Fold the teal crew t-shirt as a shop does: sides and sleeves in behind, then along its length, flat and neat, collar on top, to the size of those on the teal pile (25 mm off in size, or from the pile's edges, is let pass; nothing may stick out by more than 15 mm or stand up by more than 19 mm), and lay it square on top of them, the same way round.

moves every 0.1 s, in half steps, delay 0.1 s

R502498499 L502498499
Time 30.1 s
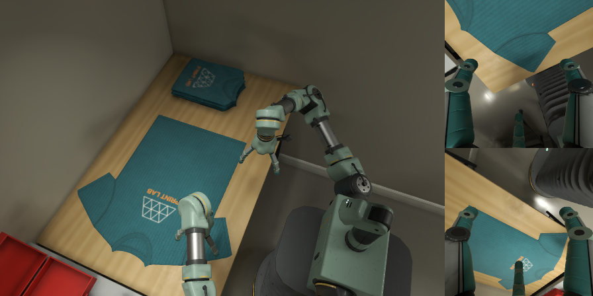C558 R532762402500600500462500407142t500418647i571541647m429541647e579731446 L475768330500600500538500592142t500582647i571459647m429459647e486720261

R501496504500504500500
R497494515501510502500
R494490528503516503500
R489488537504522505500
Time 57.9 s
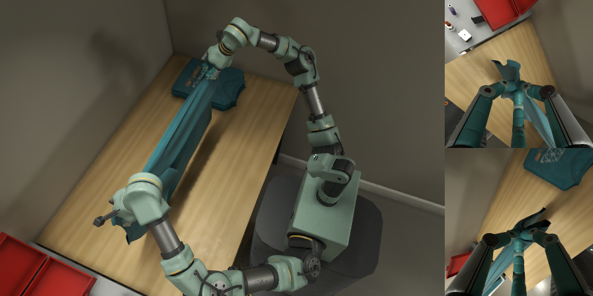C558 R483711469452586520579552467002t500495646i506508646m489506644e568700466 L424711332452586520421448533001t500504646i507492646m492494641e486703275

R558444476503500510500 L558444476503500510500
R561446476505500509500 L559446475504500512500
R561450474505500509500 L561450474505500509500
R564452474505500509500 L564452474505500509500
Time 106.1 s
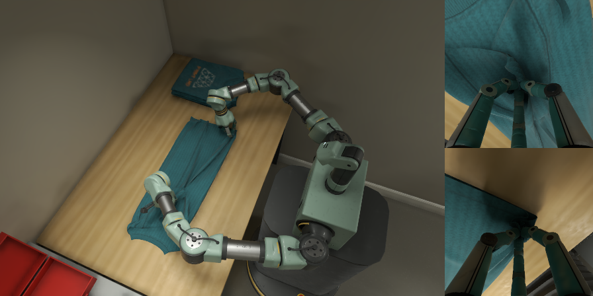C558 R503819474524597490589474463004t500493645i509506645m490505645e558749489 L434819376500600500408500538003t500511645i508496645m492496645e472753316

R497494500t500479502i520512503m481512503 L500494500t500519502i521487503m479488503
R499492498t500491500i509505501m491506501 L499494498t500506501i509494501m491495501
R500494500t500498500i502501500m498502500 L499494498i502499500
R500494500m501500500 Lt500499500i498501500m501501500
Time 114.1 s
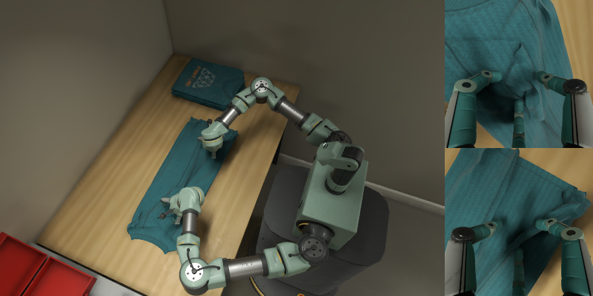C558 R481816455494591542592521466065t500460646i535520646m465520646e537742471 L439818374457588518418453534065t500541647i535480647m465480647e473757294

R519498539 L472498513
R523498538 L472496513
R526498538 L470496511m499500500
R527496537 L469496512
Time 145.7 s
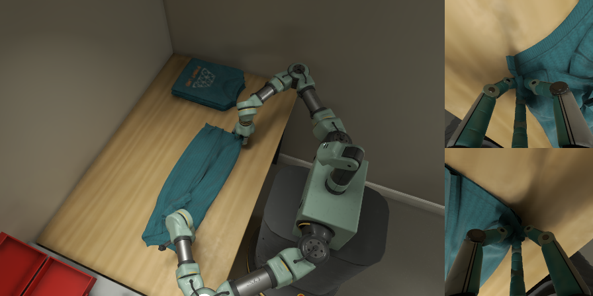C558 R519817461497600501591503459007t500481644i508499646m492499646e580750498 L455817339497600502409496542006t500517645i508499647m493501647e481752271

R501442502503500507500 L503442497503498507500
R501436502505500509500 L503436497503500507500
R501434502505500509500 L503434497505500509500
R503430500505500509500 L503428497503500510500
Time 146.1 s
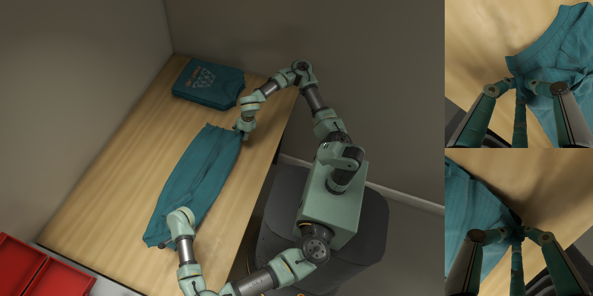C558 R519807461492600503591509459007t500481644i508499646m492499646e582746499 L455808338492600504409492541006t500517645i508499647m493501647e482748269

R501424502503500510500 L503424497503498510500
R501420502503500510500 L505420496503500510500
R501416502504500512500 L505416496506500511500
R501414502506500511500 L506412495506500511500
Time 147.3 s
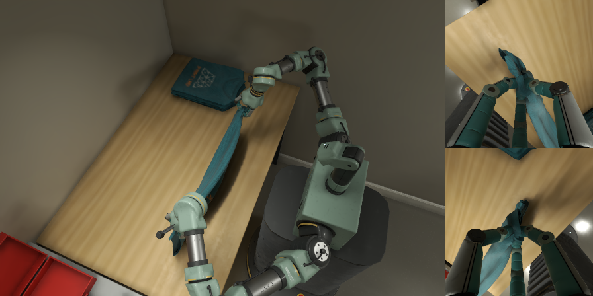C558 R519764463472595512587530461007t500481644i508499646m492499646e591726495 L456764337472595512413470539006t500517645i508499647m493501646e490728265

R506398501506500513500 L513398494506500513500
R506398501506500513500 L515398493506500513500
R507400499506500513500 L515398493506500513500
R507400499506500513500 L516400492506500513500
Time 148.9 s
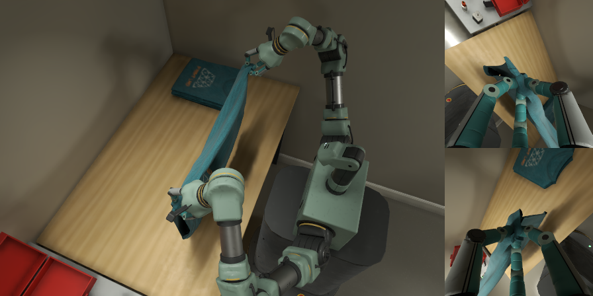C558 R523704463445581523574559468007t500481644i508498646m492499646e600699481 L466704332446581522425442532006t500517645i508499647m494501646e508700266

R518450493506498511500 L521450491506500511500
R518456493503498510500 L521456491503500510500
R516458495503500510500 L521458491503500510500
R516464495503500507500 L521462491503498507500
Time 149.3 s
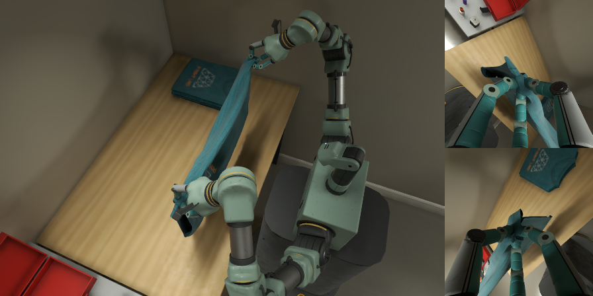C558 R526695462441577525571564471007t500481644i508498646m492499646e603696478 L469695331441577525429436530006t500517645i508499647m494501646e512697265

R518466493503500507500 L521466491503498507500
R518472493503500507500 L519472492503500507500
R516474495503500507500 L519476492503500507500
R515478496503500507500 L516478492503500507500
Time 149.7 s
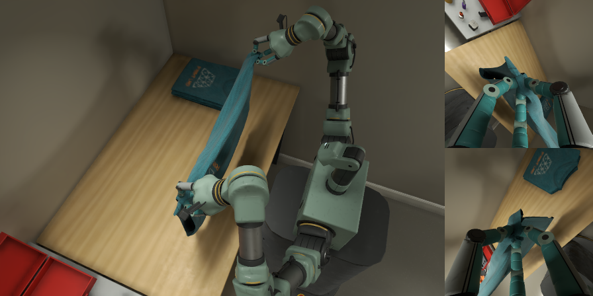C558 R528689461437574526568568472007t500481644i507498646m492499646e605694476 L472689329438574526432433528006t500517645i508499647m494501646e515695265

R513482494 L515482493
R509488495501500504500 L511486494
hold
hold
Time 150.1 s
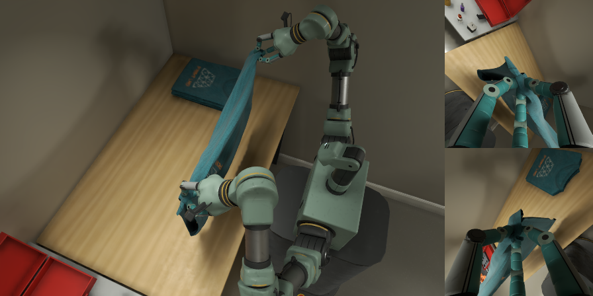C558 R530686460435571527566570473007t500481644i507498646m492499646e607694476 L474686328436572527434430527006t500517645i508499647m494501646e517694264

hold
hold
hold
hold
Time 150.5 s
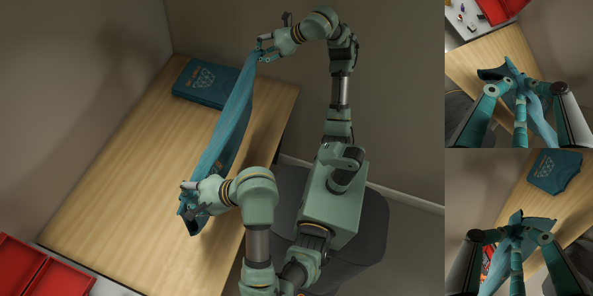C558 R530686460435571527565571473007t500481644i507498646m492499646e607694476 L474686328436572527434430527006t500517645i508499647m494501646e517694264

hold
hold
hold
hold
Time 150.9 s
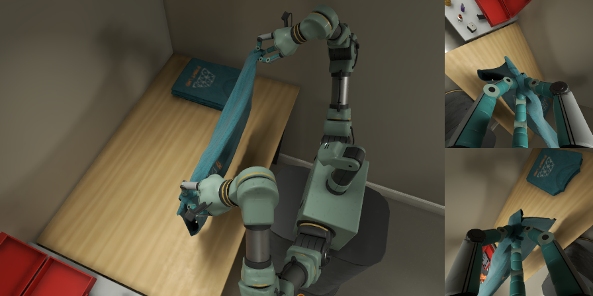C558 R530686460435571527565571473007t500481644i507498646m492499646e607694476 L474686328436572527434430527006t500517645i508499647m494501646e517694264

hold
hold
hold
hold
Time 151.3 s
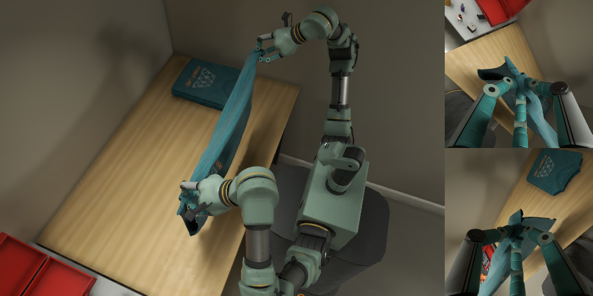C558 R530686460435571527565571473007t500481644i507498646m492499646e607694476 L474686328436572527434430527006t500517645i508499647m494501646e517694264

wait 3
B499500500
B491500500
B476500500
B461500500
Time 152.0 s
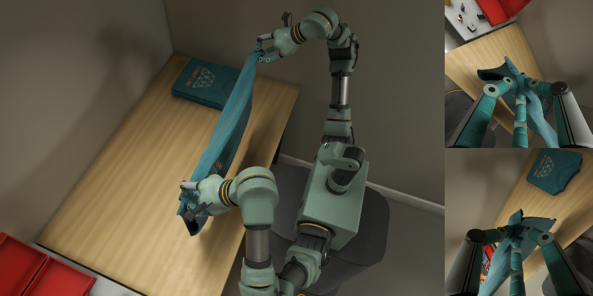C558 R530687460435571527566570473007t500481644i507498646m492499646e608694475 L474687328436572527434430527006t500517645i508499647m494501646e518694264

B449500500
B442500500
B439500500
B443500500
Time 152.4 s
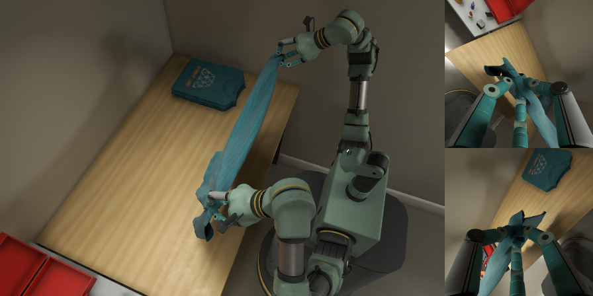C558 R550686452434570527565571473007t500481644i507498646m492499646e627694468 L495686320435571527434430527006t500517645i508499647m494501646e537694256

B452500500
L488502504500500500500 B465500500
L491502505 B480500500
hold
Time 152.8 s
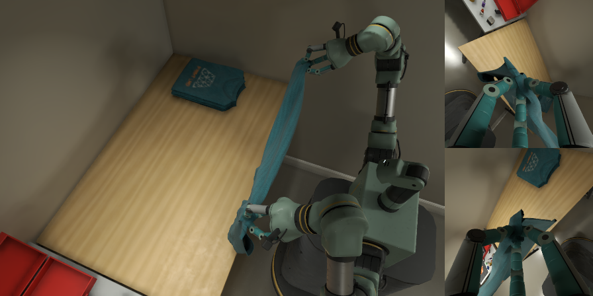C558 R569686444434570527565571473007t500481644i507498646m492499646e644694460 L514686312435571527434430527006t500517645i508499647m494501646e555694249

hold
hold
L502498499
hold
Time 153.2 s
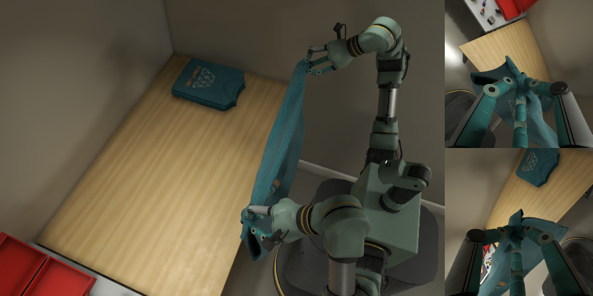C558 R568687444435571527566570473007t500481644i507498646m492499646e646694459 L513687313436572527434430527006t500517645i508499647m494501646e556694248

hold
hold
hold
hold
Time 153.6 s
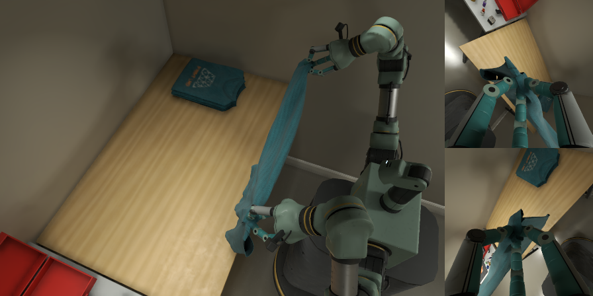C558 R570686444434571527565571473007t500481644i508498646m492499646e646694459 L515686312435571527434430527006t500517645i508499647m494501646e557694248

hold
hold
hold
hold
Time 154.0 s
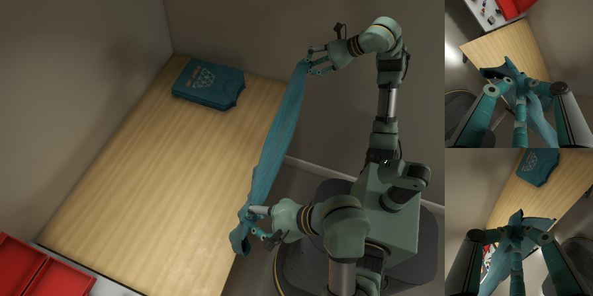C558 R569686444435571527565571473007t500481644i508498646m492499646e646694459 L514686312435571527434430527006t500517645i508499647m494501646e557694248

L502498499
hold
R500498500
hold
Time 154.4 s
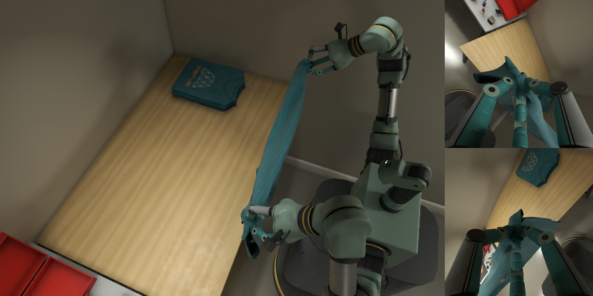C558 R569686444435571527565571473007t500481644i508498646m492499646e646694459 L514686312435571527434430527006t500517645i508499647m494501646e556694248

hold
hold
hold
hold
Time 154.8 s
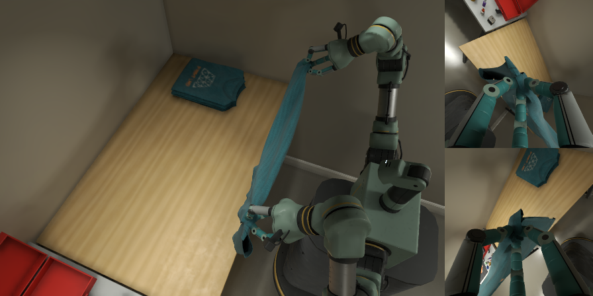C558 R569686444435571527565571473007t500481644i508498646m492499646e646694459 L514686312435571527434430527006t500517645i508499647m494501646e556694248

R506506498499500498500 L505504496499500498500
R509514498499500496500 L506514495499500496500
R512522498498500494500 L509522492498500494500
R513524500498500494500 L508526491498500494500
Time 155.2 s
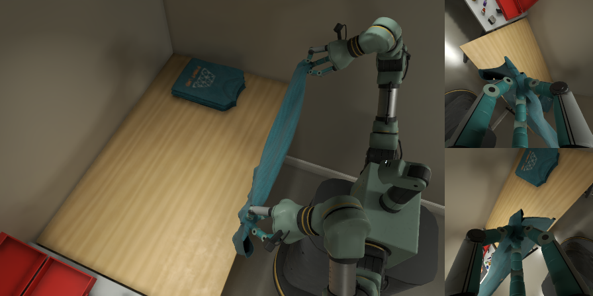C558 R570687444435572526566570473007t500481644i508498646m492499646e646694460 L514687312436572527433431528006t500517645i508499647m494501646e556695247

R513528500497500493500 L510526490498500494500
R514530501497500493500 L510530490497500493500
R513534500495500491500 L510532490497500493500
R513536500495500491500 L510536490495500491500
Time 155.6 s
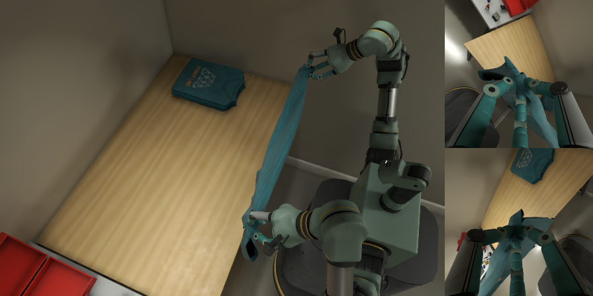C558 R571693444438575525569567472007t500481644i508498646m492499646e647696462 L515692311439575526431434529006t500517645i508499647m494501646e556697245

R513538500497500490500 L510538490497500490500
R513540500497502490500 L508540488497500490500
R513542500497502490500 L508542488497500490500
R510544500496500488500 L508544491494500489500
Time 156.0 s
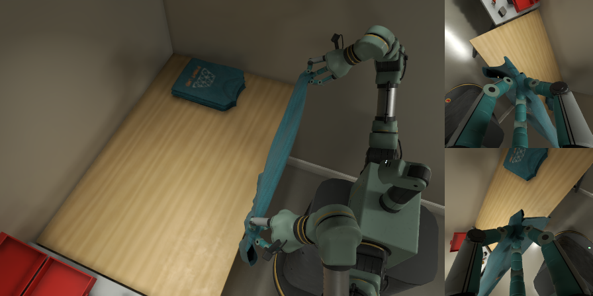C558 R573700444443579524573562470007t500481644i508498646m492499646e648699464 L517699309443579524427438530006t500517645i508499647m494501646e554700243

R510546500496500488500 L507546492496500488500
R508548501494500487500 L506548495496500488500
R506552501494500487500 L505550496496500488500
R503554500494500487500 L503552497496500488500
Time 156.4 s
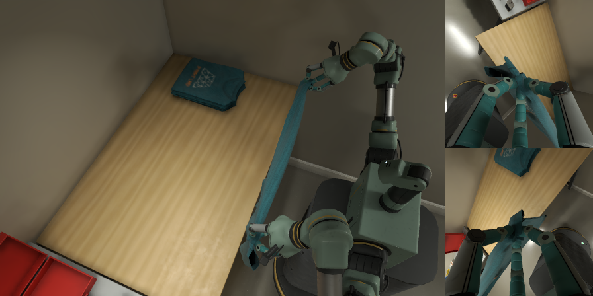C558 R575708444449583522577556468007t500481644i508498646m492499646e647702466 L517708308449583522423444532005t500517645i508499647m494501646e552703241

R500556500494500489500 L502556499494500487500
R502556499494500489500 L500558500494500487500
R502558499496500488500 L500560500494500487500
R501560502494500487500 L500560500496500488500
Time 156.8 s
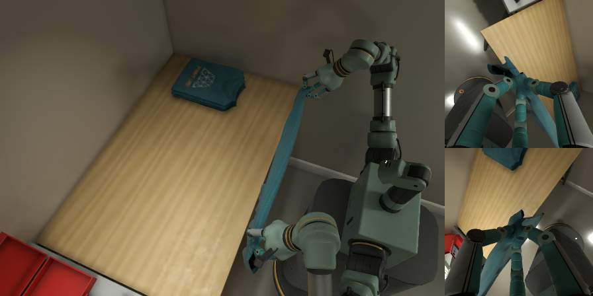C558 R575718444455587519581549467007t500481644i508498646m492499646e646706470 L518718308455587519419451534005t500517645i508499647m494501646e549707240

R498562501494500487500 L500562500496500488500
R498564501494500487500 L500562500496500488500
R498564501494500487500 L499564498494500487500
R498564501494500487500 L497564500494500487500
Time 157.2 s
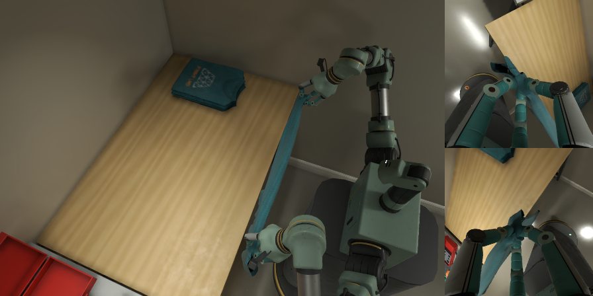C558 R574729444462591516584541465007t500481644i508498646m492499646e644711473 L517729308462591516416458535005t500517645i508499647m494501646e546712239

R498562501494500487500 L497562500494500487500
R498562501494502487500 L497562503494500487500
R497562503494502489500 L496562501496500488500
R493562503495500491500 L493562503495500491500
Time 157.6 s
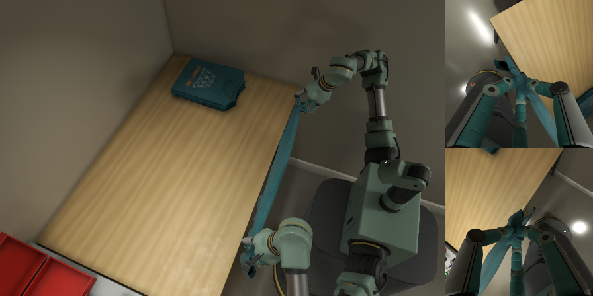C558 R574741444469594513587533464007t500481644i508498646m492499646e641716475 L517740308469594513413466536005t500517645i508499647m494501646e543717239

R488562504497500493500 L488562504497500493500
R482562507497500493500 L482562507497500493500
R478562510497500493500 L476562509497500493500
R472560513497500493500 L470562511497500493500
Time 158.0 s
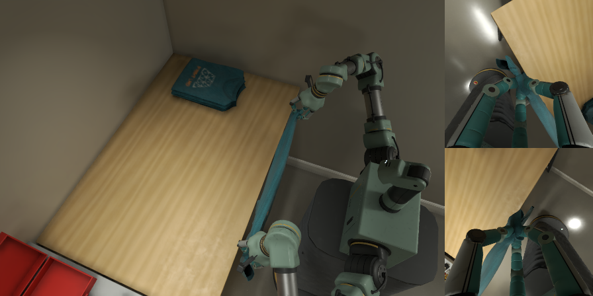C558 R572752445475596511589528463007t500481644i508499646m492499646e639721478 L515752309474596511411472537005t500517645i508499647m494501646e539723239

R467560516498500494500 L467560514497500493500
R464558516498500494500 L463558515498500494500
R461558516498500494500 L460556517498500494500
R460556517497500493500 L458556518498500494500
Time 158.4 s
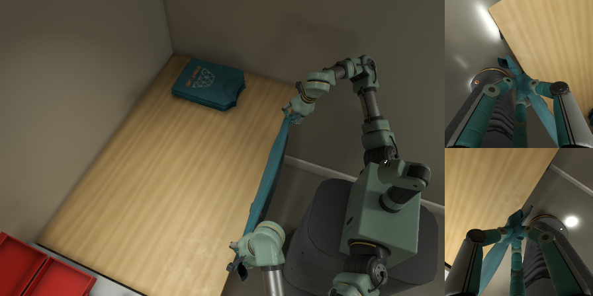C558 R566763448479597509590523462007t500481644i508499646m492499646e635726480 L509763311479597509410477538005t500517644i508499647m494501646e535727241

R458556518497500493500 L458556518497500493500
R457554520497500493500 L457554517497500493500
R457554520498500494500 L457552517498500494500
R458550518498500494500 L457550517498500494500
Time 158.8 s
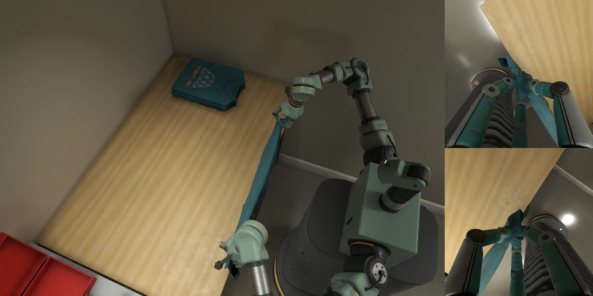C558 R559773451484598507591518462007t500481644i508499646m492499646e629730480 L502773314483598507409482538005t500517644i508499647m494501646e531731245

R460548517498500494500 L459550516498500494500
R460546517 L461548516498500494500
R460546517499502496500 L461544516499500496500
R461544516499500496500 L461542516499500496500
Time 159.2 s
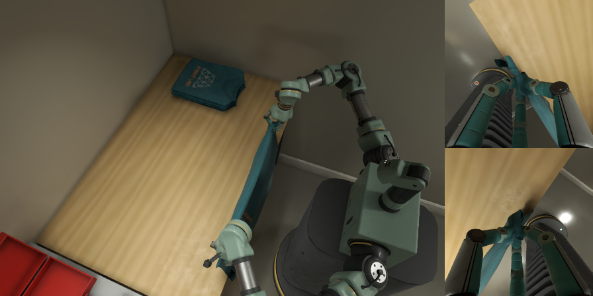C558 R551782454488599505592514462006t500482644i508499646m492499646e622733480 L494782317487599505409486539005t500517644i508499647m494501646e526735249

R461542516499500496500 L460542517499498496500
R461540516497500497500 L460542517497500497500
R460540517497500497500 L460540517497500497500
R460538517497500497500 L460538517497500497500
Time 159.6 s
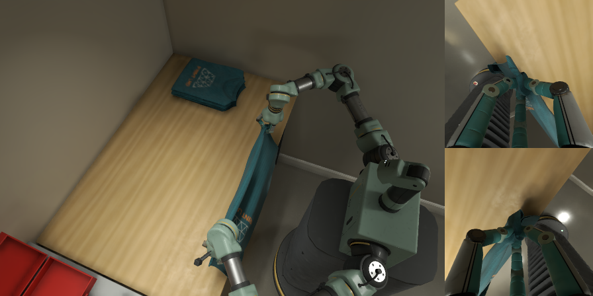C558 R544790457490599504592511462006t500482644i508499646m492499646e616737479 L487790320490599504408489538005t500517644i508499647m494501646e523738254

R460536517499500496500 L459534516499500496500
R461534516499500496500 L460534514499500496500
R461532516 L460532514
R461530516497500497500 L461532516497500497500
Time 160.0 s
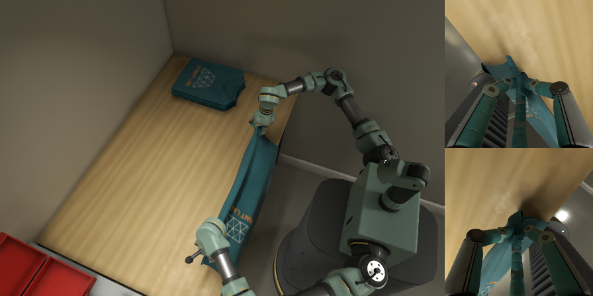C558 R537796460493600503592507462006t500482644i508499646m492499646e609739477 L480796323493600503408493539005t500517644i508499647m494501646e519741260

R463528517 L463528517
R463528517497500497500 L464528516497500497500
R464526516500502497500 L464524516
R466524515500502497500 L464524513500498497500
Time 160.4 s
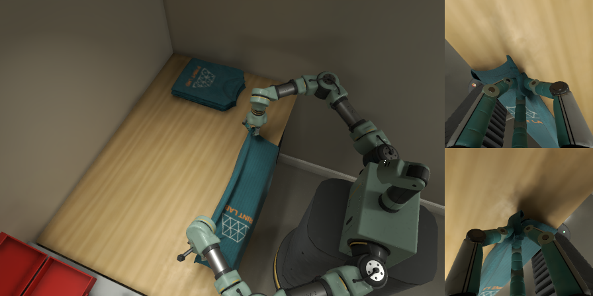C558 R530802463495600501592505462006t500482644i508499646m492499646e603742475 L473802326495600502408495539005t500517644i508499647m494501646e516744267

R467522514500500497500 L464522513500500497500
R467520514499500498500 L466520512499500498500
R469520512499500498500 L470520514499500498500
R472518513499500498500 L472516513499500498500
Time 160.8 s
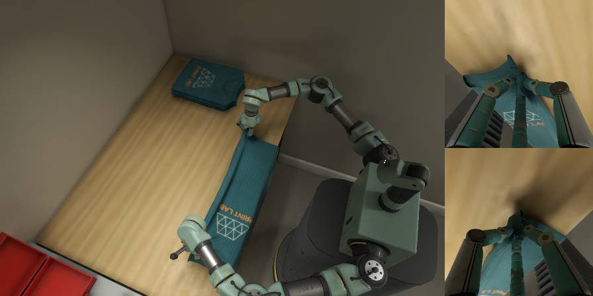C558 R524806465498600501592503462006t500482644i508499646m492499646e596745471 L467806329498600501408497539005t500517644i508499647m494501646e514746274

R473516511500500497500 L475516510
R476514512 L476514509499500498500
R478512508 L478512508
R481508508500500500500 L481510508
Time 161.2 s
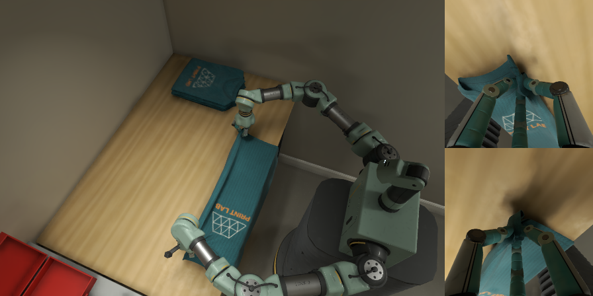C558 R519810467499600500592501462006t500482644i508499646m492499646e590747468 L462810331499600501408499539005t500517644i508499647m494501646e513748280

R488506504 L488506504
hold
hold
hold
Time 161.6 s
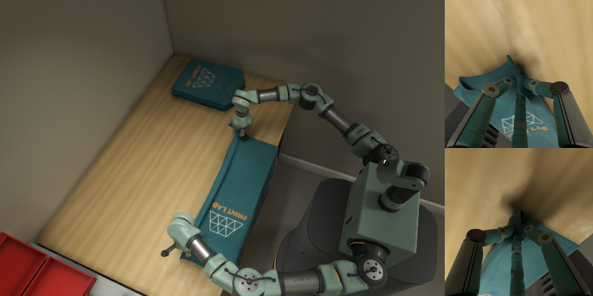C558 R516812469500600500592500462006t500482643i508499646m492499646e587748466 L459812332499600500408499539005t500517644i508499647m494501646e512749284

hold
L502496499
hold
hold
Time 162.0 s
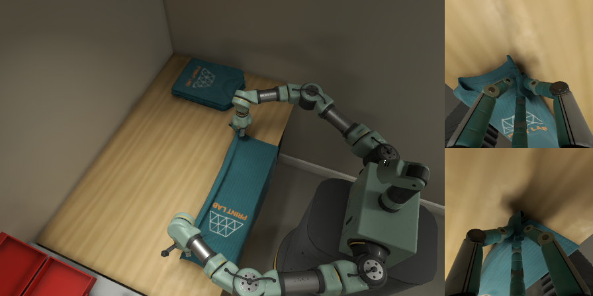C558 R516812469499600500592501462006t500482643i508499646m492499646e587748466 L459812332499600501408499539005t500517644i508499647m494501646e512749284

hold
hold
B504500500
B511500500
L500500500499500498500 B521500500
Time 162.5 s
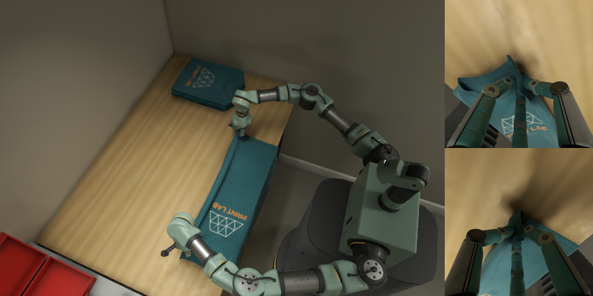C558 R516811469499600500592501462006t500482643i508499646m492499646e587748466 L459811332499600501408499539005t500517644i508499647m494501646e512749284

B530500500
B537500500
B543500500
B547500500
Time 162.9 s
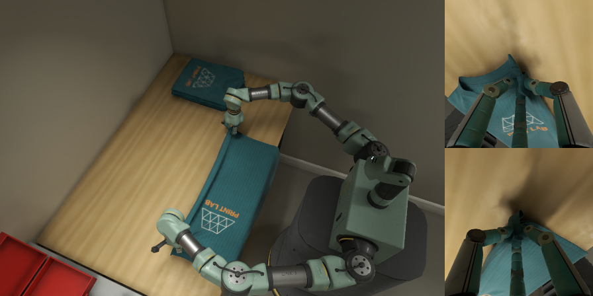C558 R505812473499600500592501462006t500482643i508499646m492499646e576748470 L448812337500600500408500539005t500517644i508499647m494501646e501749290

B549500500
B549500500
B547500500
B542500500
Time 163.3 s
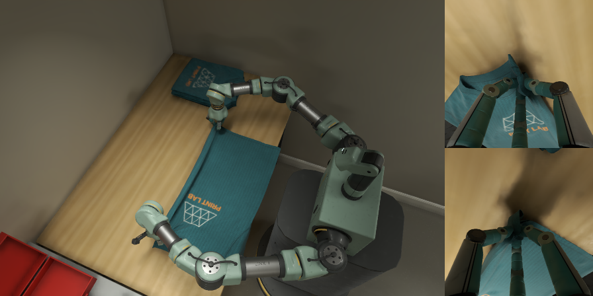C558 R487812481499600500592501462006t500482643i508499646m492499646e558748478 L429812344500600500408500539005t500517644i508499647m494501646e483749297

B536500500
B528500500
B519500500
B510500500
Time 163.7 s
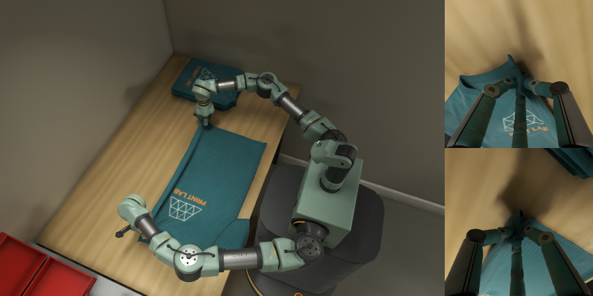C558 R472812487500600500592500462006t500482643i508499646m492499646e544748484 L415812350500600500408500539005t500517644i508499647m494501646e468749302

hold
hold
hold
hold
